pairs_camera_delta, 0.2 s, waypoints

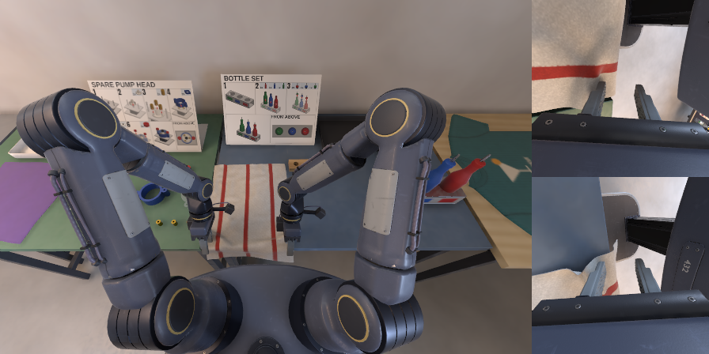R 78 231 695, 0 88 47, 0 47 -88, 42. L -196 228 698, 0 88 47, 0 47 -88, 42. Base. Head 0 55. Camera 732, 0 -57 -82

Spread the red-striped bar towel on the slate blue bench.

R: position x=-1 y=-42 z=-4 rotation rx=+13.4 ry=+0.0 rz=+0.0 | L: position x=-3 y=-40 z=-5 rotation rx=+13.4 ry=+0.3 rz=+0.4 | base forward=+0 left=+0 turn_left=+0.0 | head pan=+0.1 tilt=-0.1
